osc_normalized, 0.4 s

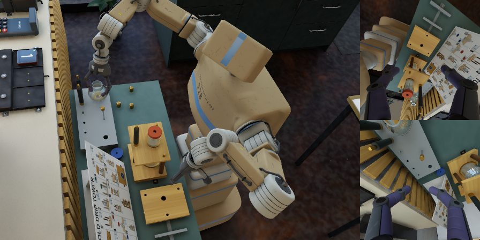R 486 -253 241, 22 27 -94, -75 66 1, 38, tips 0 -28 146, 0 27 146. L 289 241 317, 7 -16 -98, 92 40 0, 90, tips 0 54 146, 0 -53 147. Base. Camera 614 665 1436, -29 -47 -83, -93 35 13

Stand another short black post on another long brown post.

[0.245, -0.519, -0.247, -0.004, 0.004, 0.120, 0.39, 0.000, 0.000, 0.000, 0.000, 0.000, 0.000, 0.000, -0.003, 0.001, 0.000, 0.000, 0.000, -0.44, 0.000, 0.000, 0.000, 0.000, 0.000, 0.000, 0.000, 0.000, 0.000]
